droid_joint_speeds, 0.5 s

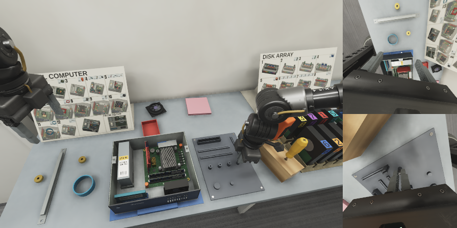R joints 93 41 -122 115 -62 -10 79, 440 -296 39, 0 0 -100, -99 14 0, 8. L joints 135 44 -122 125 -73 26 -117, 430 310 306, 0 0 -100, 97 -23 0, 87. Torso joints 779. Base. Head -3 47. Camera 130 -4 648, 68 -3 -73, -5 -100 0

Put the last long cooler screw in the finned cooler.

[0.25, -0.17, 0.16, 0.14, -0.20, 0.27, 0.28, 0.95, 0.00, 0.00, 0.00, -0.01, 0.00, 0.00, -0.01, 0.21, -0.002, 0.000, 0.000, 0.000, 0.00, 0.00]
